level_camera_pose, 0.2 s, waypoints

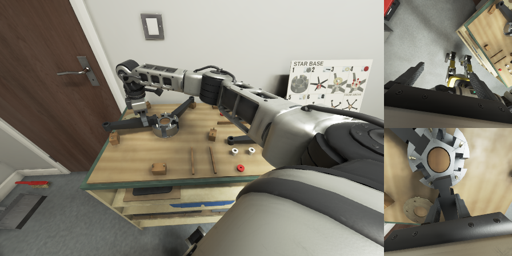R -207 359 435, -1 100 0, 36 1 -93, 33. L -342 -36 -27, 0 100 0, 79 0 62, 110. Base. Head -38 43. Camera 450, 0 68 73, 100 0 0
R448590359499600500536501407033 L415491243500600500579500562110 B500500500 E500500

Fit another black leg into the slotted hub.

R448591359499600500536501407000
